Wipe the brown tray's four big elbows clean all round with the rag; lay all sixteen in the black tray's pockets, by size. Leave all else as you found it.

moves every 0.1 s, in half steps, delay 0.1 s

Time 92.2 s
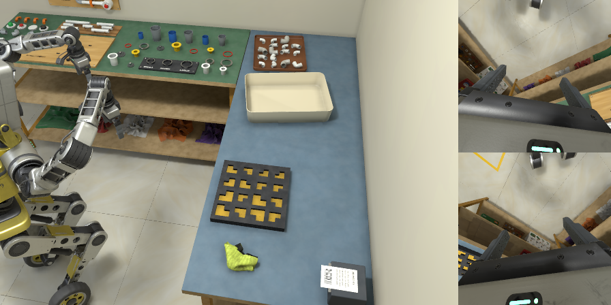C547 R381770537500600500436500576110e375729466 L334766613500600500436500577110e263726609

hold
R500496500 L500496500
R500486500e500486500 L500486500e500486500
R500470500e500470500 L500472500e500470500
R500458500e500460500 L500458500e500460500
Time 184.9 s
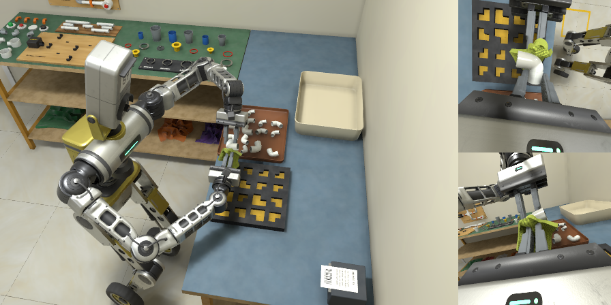C547 R495774509518489598598500482006e429782410 L496773519493592462401499515026e469744602

R477488502489500503500 L490496494511456516500
R485474498482500503500 L497496498516480505500e518486483
R498474496480500502500 L502500501516508493500
R508482498482498503500 L507502507513532487500
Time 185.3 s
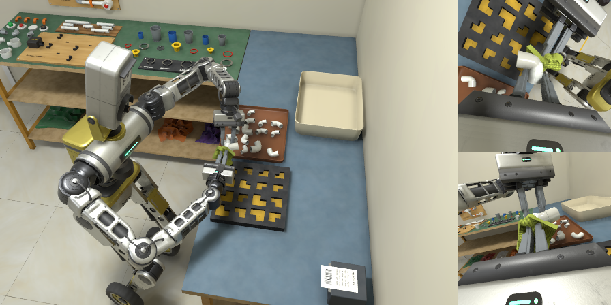C547 R491771510518499598598500482006e430773404 L494772518494595468401490487026e473742599

R521492496486500503500 L513502510509550485500
R525496494490500501500 L515502509506562483500
R520498494490500501500 L518500509505572480500
R512498496487500502500 L524500508505582480500
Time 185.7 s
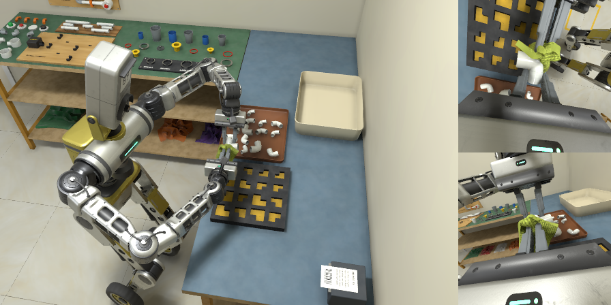C547 R495769509518508598598500482006e434765405 L497772520496597476404502526026e475742596

R502498497486500503500 L526500504508592479500
R496498495485500502500 L526498500510596480500e520490475
R500496493485500502500 L523496493509590482500e521488473
R509492494486500503500 L520494491508580486500
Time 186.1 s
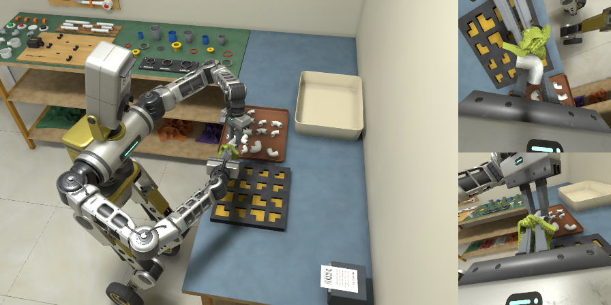C547 R495769508517519597598500482006e435756403 L502772520497599485442511581026e479741591

R520492498486502503500 L516496489509576489500
R521498504485500502500 L516498489510574492500
R520490505483500501500 L514496485511572493500
R515486507482500503500 L511496486514564492500
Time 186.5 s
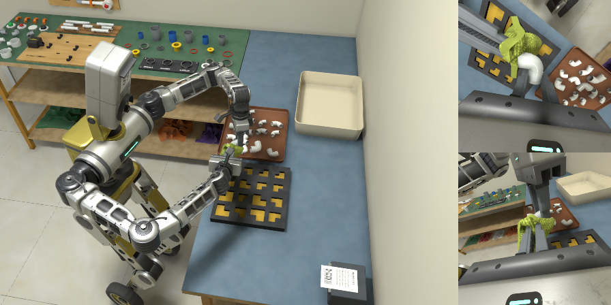C547 R499767507517530594598500482006e438747406 L506771518498600493494507600026e484740585

R506484506482500503500 L504496493515530495500e514484473
R497488508482500503500 L499496502514492497500e505472484
R497492505 L497496505508482498500
hold
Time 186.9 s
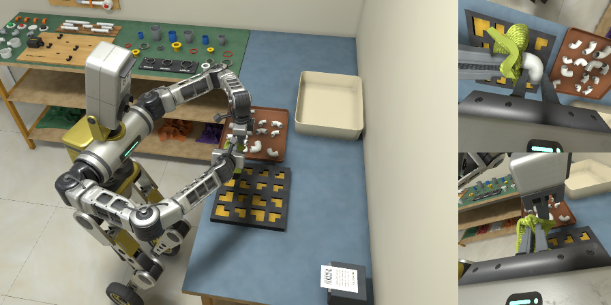C547 R500764509516542589598500482006e439738410 L507770517501600504509496599026e486737581

R500500500500500500500
hold
hold
hold
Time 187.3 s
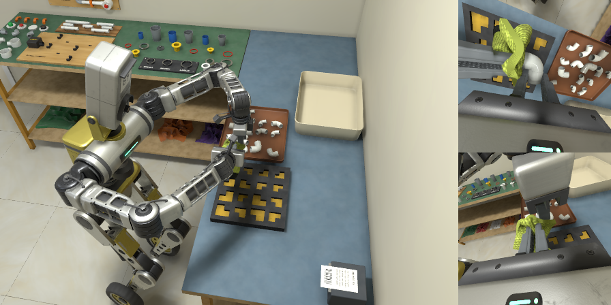C547 R500764509516543589598500482006e439738410 L507770517501600504508496600026e486737581

R501500503 L500500500500498500500
R498496518 L497500501500488500500e497488501
R497494536 L495500504500476500500
R491498546503500499500 L490498505496460500500e490488513
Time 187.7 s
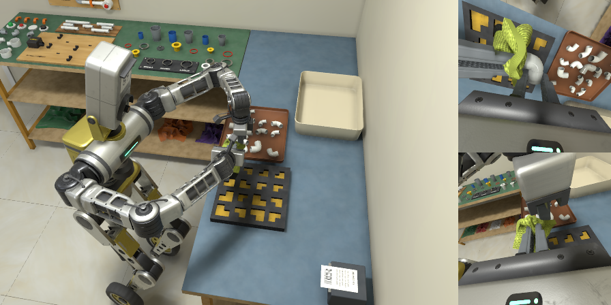C547 R500763510516543589598500482006e440737411 L507771518501600505502495600026e485735582

R483506551510500499500 L486500503491446499500
R474512531511500497500 L483500508491432499500
R464512506510500499500 L483500508492428502500
R473508483507500500500 L487500506493446503500
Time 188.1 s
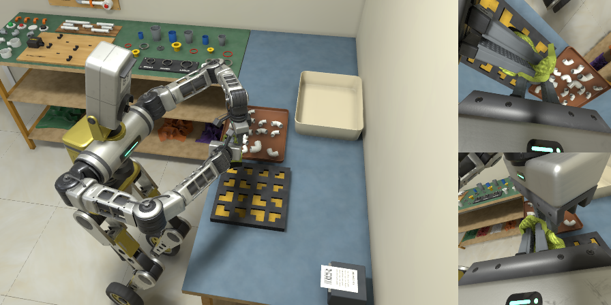C547 R495765518517537591598500482006e440740411 L504771520500600500460500592026e482735587

R491504469506500499500 L493500503496472502500
R509498463 L500500500497498501500
R516496463503500499500 L504502505498512499500
R511500462510500499500 L514514534
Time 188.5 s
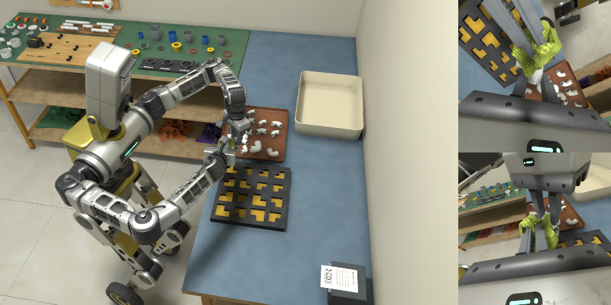C547 R494765511517534592598500482006e437744406 L503771520499600497446502584026e481736588

R502510466521500496500 L526528565500496500500
R501530491536498494500 L542542585502484501500
R506546518547498492500 L556550589502476501500
R510554530553500490500 L562554590502470501500
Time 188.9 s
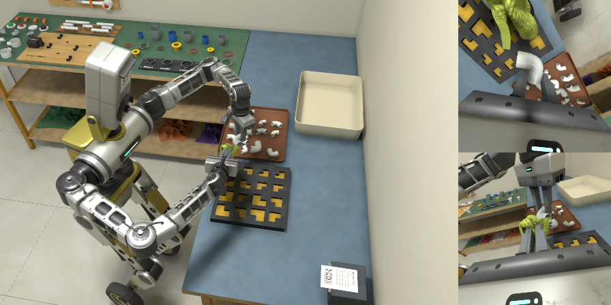C547 R495769507517515597598500483006e433767405 L510778534499600497442502581026e474741597

R508552529550500491500 L562552590503468499500
R505540519539502494500 L562552590503470499500
R503526511524502496500 L563552588503470499500
R501512506511500497500 L563554588504470498500
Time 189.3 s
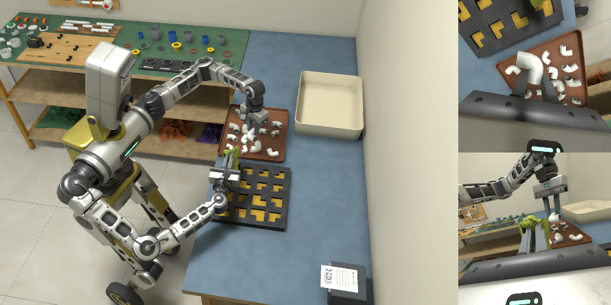C547 R497779512518482597598500482006e428791418 L523789554499600498425500566026e470745602

R501504503 L561554584504472498500
L547560564503478499500
L530564542501484498500
L516562519
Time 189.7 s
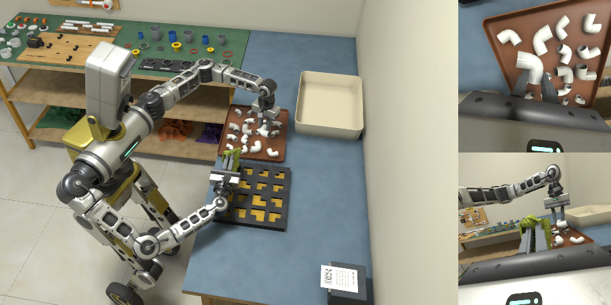C547 R497780512517479596598500482006e427791419 L534802570499600500414499550026e470747601

L506556506
L501546498500500500500
L501534498
L501524498
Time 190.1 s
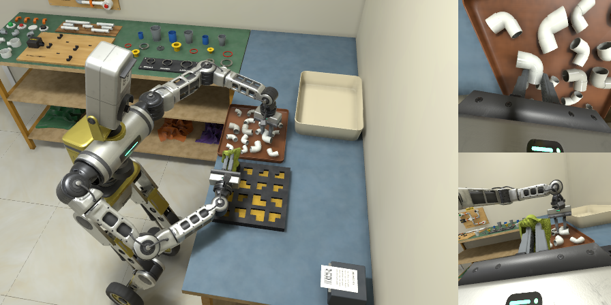C547 R497780512517479596598500482006e428791419 L536813571500600500413500549026e471749601

L500514500500500500514e500498500
L500506500e503492499
hold
hold
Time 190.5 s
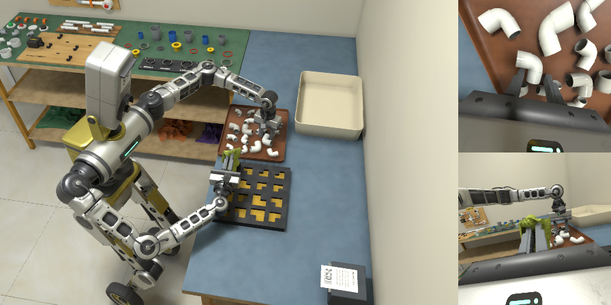C547 R497780512517479596598500482006e427791419 L536816571500600500413500549040e471748600

L500498500
L500488500
L500472500
L496450502500496500500
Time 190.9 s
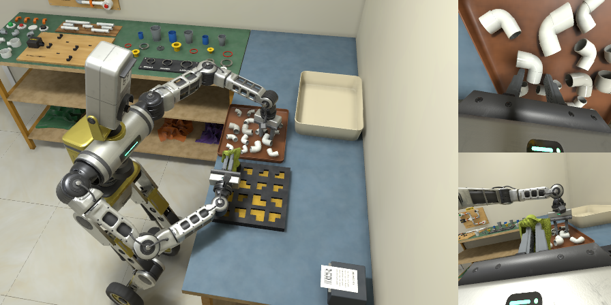C547 R497780512517479596598500482006e427791419 L536814571500600500413500549040e471748601

L490434505500486500500
L469444512500458500500
L449468522500430500500
L438488528500414500500
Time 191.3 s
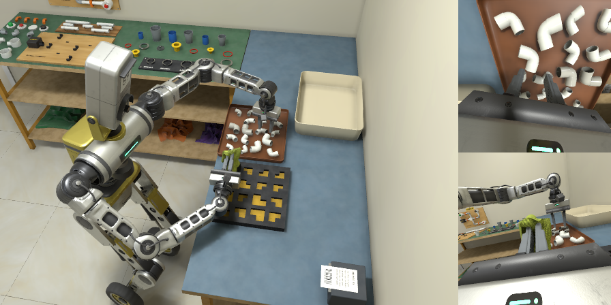C547 R497780512517479596598500483006e427791419 L531802573500600500404500529040e465746606

L437496529500410500500
L437500529499410502500
L435500528499410502500
L435500528499410502500
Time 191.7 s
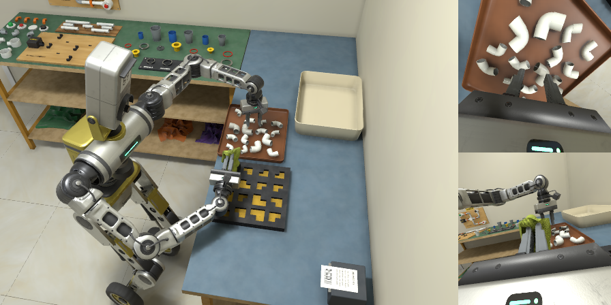C547 R497780512517479596598500483006e427791419 L518801580500600500407500464040e452746613

L437500529500410500500e438504525
Re502496497 L437500529500410500500e435508521
L438504528499412502500e436506517
L445518525499422502500e443500512
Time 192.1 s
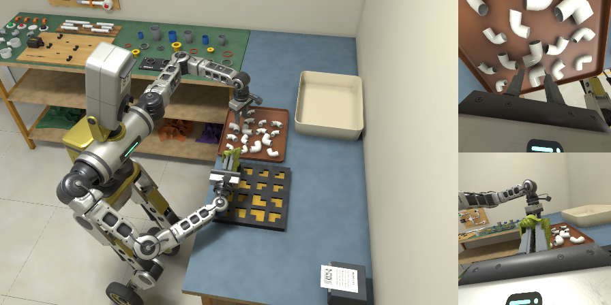C547 R497779512517479596598500482006e428791419 L504801586501600500449500414040e437747618

L454532521502436501500e454502507
L474530512500462500500
L491522504500486500500
L497512501
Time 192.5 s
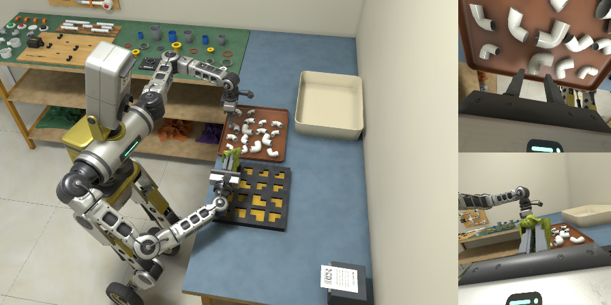C547 R497780512517479596598500482006e428791419 L496807589500600500486500401040e430747619

hold
L500500500500500500500
hold
hold
hold
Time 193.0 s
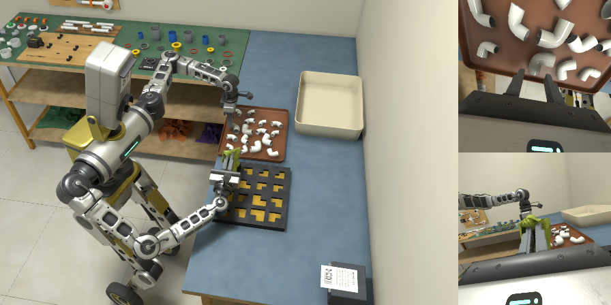C547 R497780512517479596598500482006e428791419 L496808589500600500486500401040e430747619

L502514501500498500500
L503526499
L502532501
L500528500
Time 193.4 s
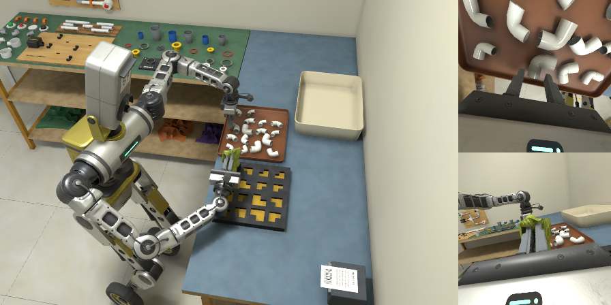C547 R497780512517479596598500482006e428791419 L496813590500600500487500401040e431747619

L500520500
L500512500
L500506500
L500504500500498500460
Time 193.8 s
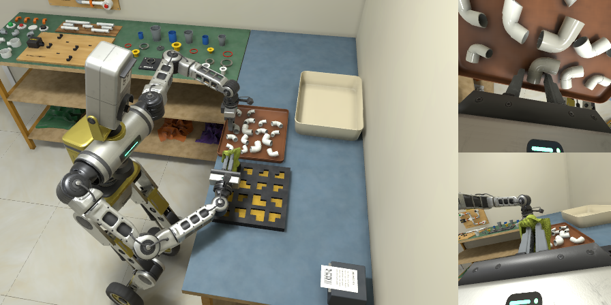C547 R497780512517479596598500482006e428791419 L496816590500600500487500401040e432747619

hold
L500500500
hold
R503500499 L500498500
R513500498 L500486500
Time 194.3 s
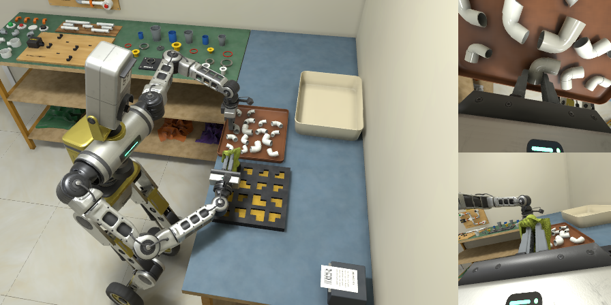C547 R497780512517479596598500482006e428791419 L496816589500600500488500401026e432747619

R523498498 L500470500
R526498495 L500448500498502499500
R526500495 L500428493497506501500e496508500
R515500498 L505418465490522501500
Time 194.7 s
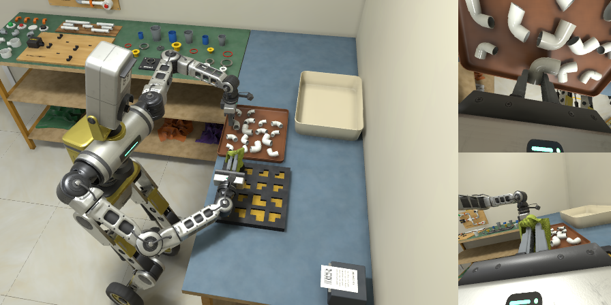C547 R502780512517479596598500483006e431789422 L496805589500600499486499401026e430747619

R506500499 L510420434480542502500
L515434403472562499500
L519446382464576494500
L521452374460582489500
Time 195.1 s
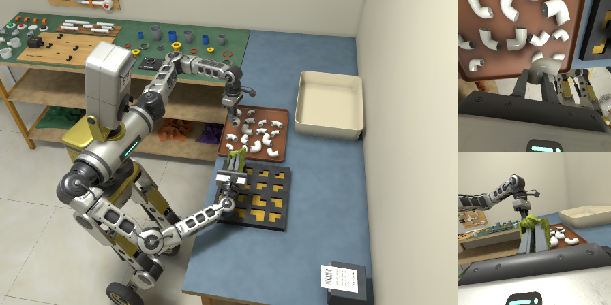C547 R503779511517479596598500482006e431789422 L499790570497598480446482418026e440747617

L519452373458582484500
L519452373457578478500
L521450374456576473500
L519450378456572468500
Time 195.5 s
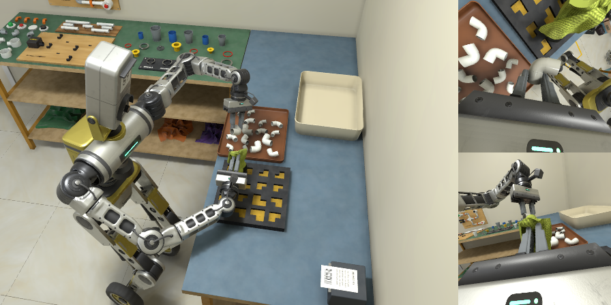C547 R503780511517479596598500482006e431789422 L503780543491588454408476470026e453746612

L517454388458564465500
L512466416468546471500
L509478447479528480500
L504490474489514491500
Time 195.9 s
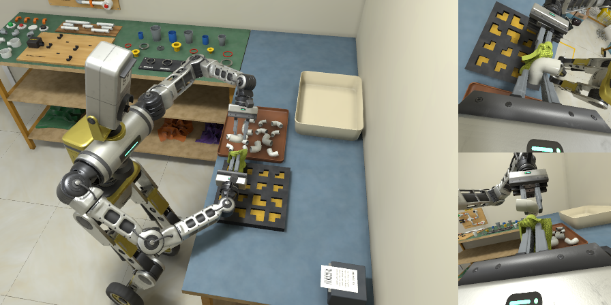C547 R503780511517479596598500482006e431789422 L506772524489578438401493509026e462745607

L503498492
hold
L500500500500498500500
hold
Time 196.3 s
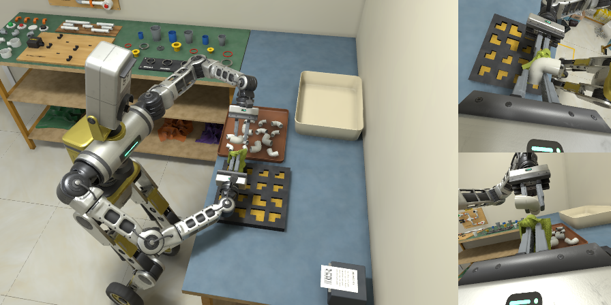C547 R503780511517479596598500482006e431789422 L506772523488577437401494511026e462745607

L499500502
hold
hold
hold
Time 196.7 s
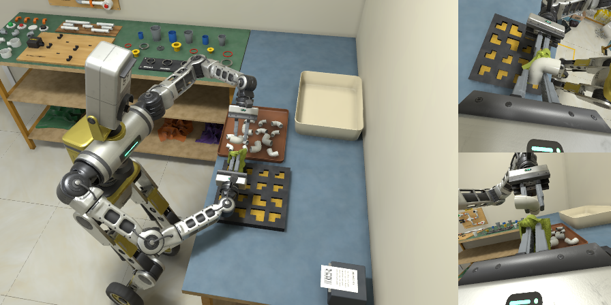C547 R503780511517479596598500482006e431789422 L506772523489577437401494511026e462745607

hold
R504500517 L496512476
R505498526 L492522455499498502500
R496490510 L489520468503484514500
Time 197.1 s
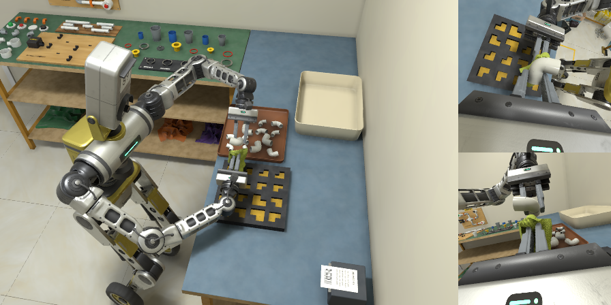C547 R503779514517479596598500483006e432788424 L505774518489577437401494510026e464745606

R487484483 L485508493505464529500
R480480478 L481502507513446541500
R478482486 L478502510522436549500
R477484491 L476498509527426552500
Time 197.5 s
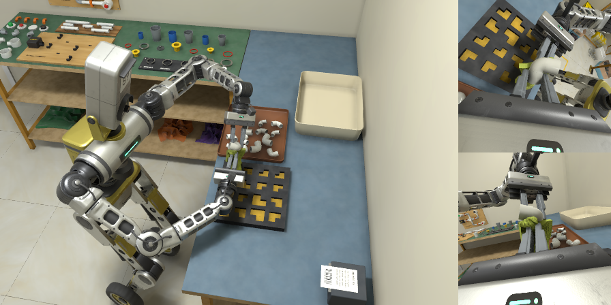C547 R500776511517480596598500482006e430788419 L501775518489579440409468474026e463745607

R481484488 L474496505530420551500
R486488489500500500500 L474492500531418549500e512486488
R490490489496500500500 L476490497531416545500e517480484
R492492490487500502500 L479490492529414541500
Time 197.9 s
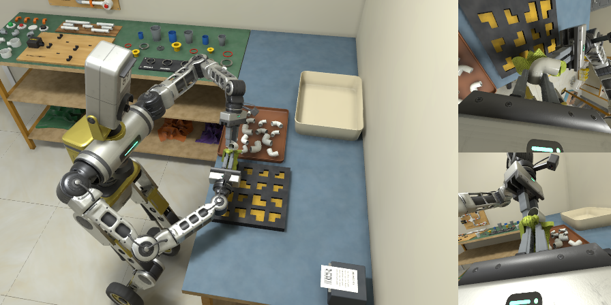C547 R496773509518481597598500482006e428787414 L496773519492588453457455422026e465742605

R493490493482500503500 L480490487525414539500
R496482495479500504500 L485490486522422533500
R498476496479500504500 L488492488521436523500
R503472499479500504500 L495496492519460512500
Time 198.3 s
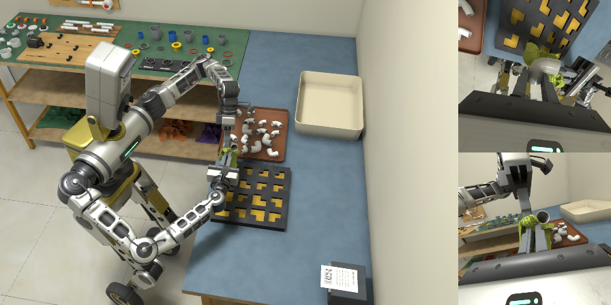C547 R495770507518495598598500482006e430777407 L493771516494594466516467407026e471739600

R506474501483500504500 L499498497515488502500
R510488499492500502500 L504502505507526493500
R514506497 L509504512498558485500
R512516496503500499500 L514506516492576479500
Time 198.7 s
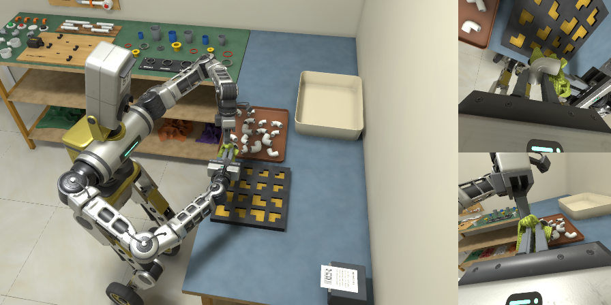C547 R497767507518503598598500482006e433770406 L493772517495596472501472404026e473738598

R508518495506500499500 L517506515490584475500
R504518498510500499500 L521506511487586471500
R503518499511500497500 L524506508486588470500e489506510
R505514503511500497500 L526506504486592470500e494502506
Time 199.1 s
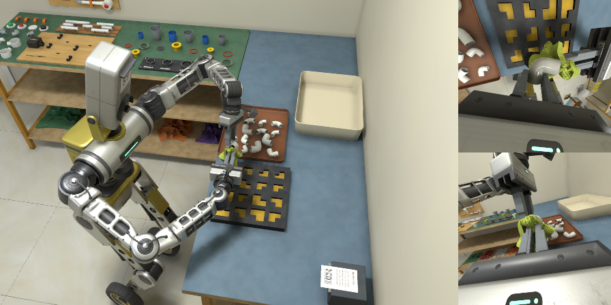C547 R498771506518497598598500482006e431776408 L498773520494594467439471426026e470740601

R506510506511500497500 L526504500485594467500e500504500
R506506509508500498500 L526502495486594466500e505502496
R510504511507500500500 L524500491487592464500
R516506508 L522498488490586466500
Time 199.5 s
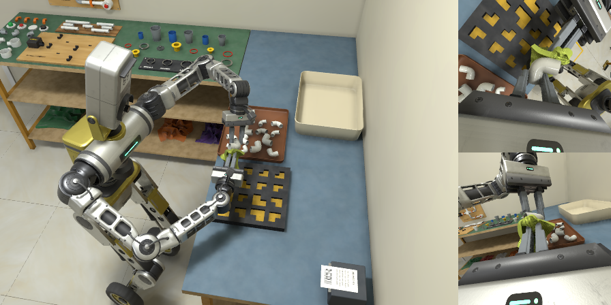C547 R500773508518490598598500482006e431781412 L503773519493592462402487486026e471741600

R521510504 L518496485492578467500
R529506499 L515494483496574469500
R530500497497502501500 L511496486499566471500
R525488494490502501500 L508496491505544480500
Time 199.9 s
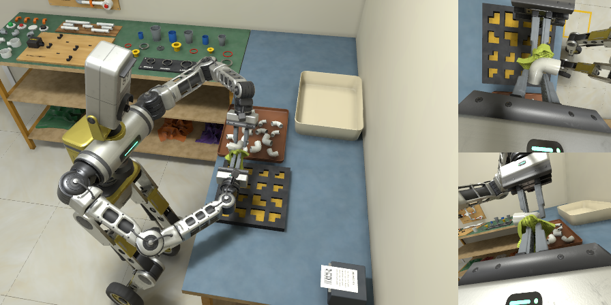C547 R506774508518490598598501482006e434780417 L507772516493592462409509539026e475741596

R512476496482500503500 L502498497514520490500
R501474498479500504500 L499498502517492499500
R490480501482500503500 L496500507515470507500
R479488504487500502500e502462473 L491502511512450512500e497488501
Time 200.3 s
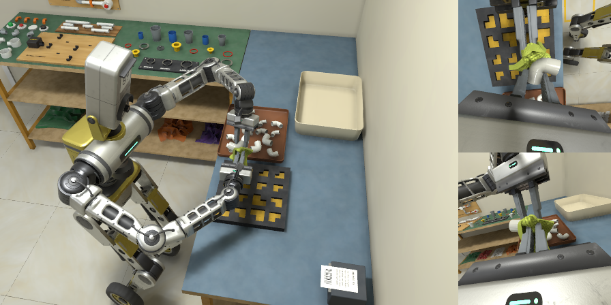C547 R507769507518504598598500482006e437770413 L507772516495596472408507540026e478739593

R474496505490500501500 L489502514512438515500
R477500502489500503500 L484500514513424517500
R486500501489498503500 L482500515513414517500
R497500498486498503500 L477498511513406517500
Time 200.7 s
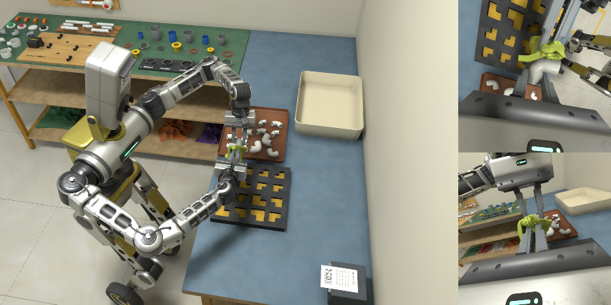C547 R502769507518512598598500482006e436764408 L504772519496598479401494489026e476737594

R502498497485500502500 L474498508516402517500
R498494496485500502500 L476496504515408514500
R488492500486500503500 L479496499513418510500e503486495
R480494506486500503500 L480496495512422507500e505482491
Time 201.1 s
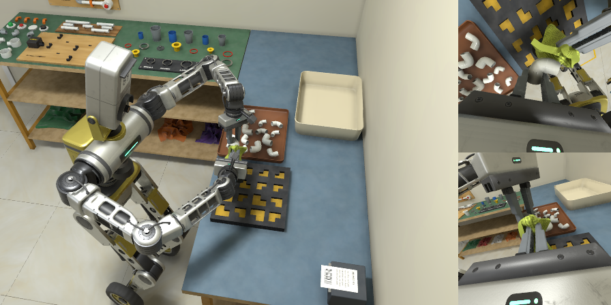C547 R502768506517523596598500482006e437756406 L499772521498599488429490430026e477736593

R479496511485500502500 L479496492513424506500e508480486
R484492511485500502500 L482496491512424503500
R490486513482500503500 L485496491516432501500
R496484510481500505500 L493496496517470499500
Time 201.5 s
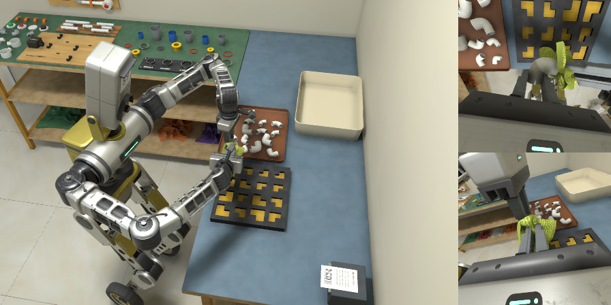C547 R498766508517535592598500482006e438745406 L495771519500600498476498403026e479732589

R502486504482500503500 L502496501513508498500
R503494502 L503498502507516500500
R503498502496500500500 L502500501503508499500
hold
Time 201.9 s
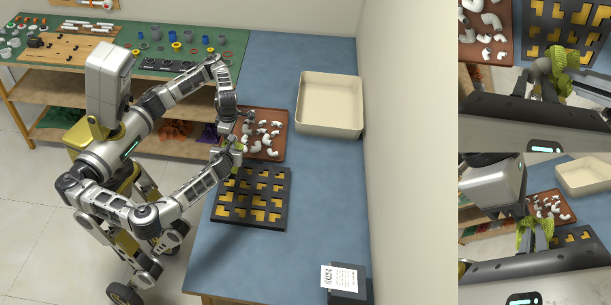C547 R499764509517543589598500482006e438738409 L495770519501600505472505404026e481730586

hold
hold
hold
hold
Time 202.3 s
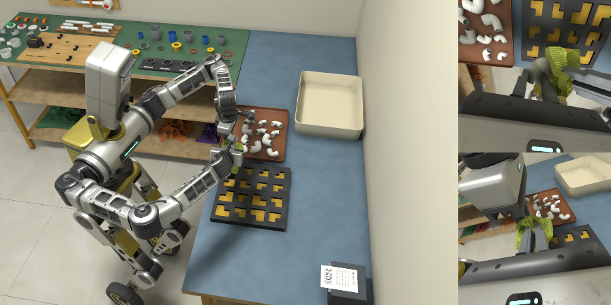C547 R499764509517543589598500482006e438738409 L495770519501600504471504404026e481730586

R506498518 L502500501500510500500
R514494534 L505500503500524500500
R520498543504498500500 L511500502496542502500
R525506544510498499500 L514498499491560504500
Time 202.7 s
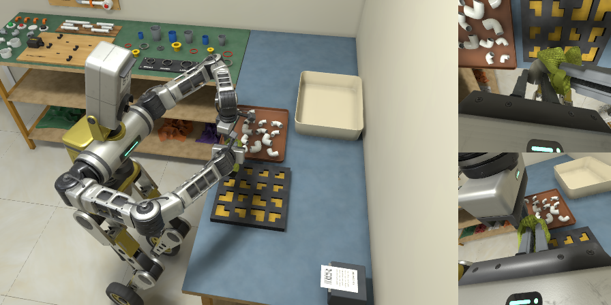C547 R501763514516542589598500482006e441738414 L496771520501600504456504410026e481731587

R534512517511500497500 L520500503491570504500
R536512492510502499500 L521500504490572501500
R520510475507502500500 L515498502493552500500
R499506471506500499500 L506500501496528500500
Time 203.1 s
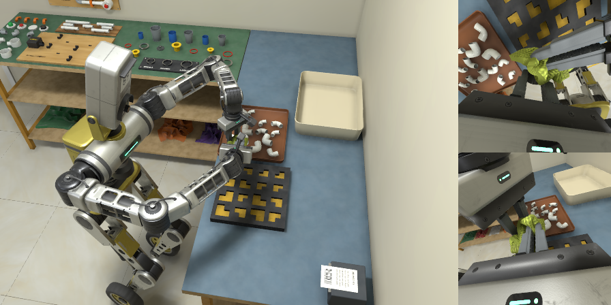C547 R507765514517536592598500482006e443746417 L500771521499600498420498440026e480734589

R481500470 L500500500498502499500
R473496472503500499500 L497502505498488499500
R478500467511500497500 L501510536
R487510468521498496500 L505524571500504500500
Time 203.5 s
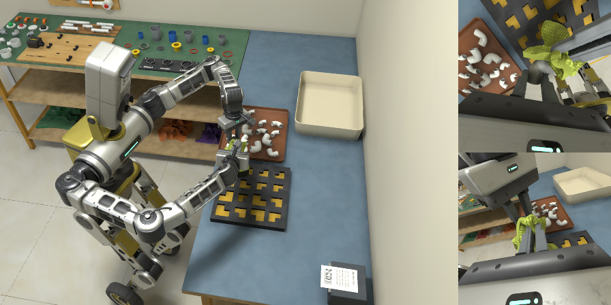C547 R503765507518531593598500482006e439749408 L500772524500600497421498439026e478735592

R495530492536498494500 L505536595502518501500
R500546519547500492500 L500542606502526501500
R503554530552500492500 L500544610503530499500
R503550530550500491500 L500544610503532499500
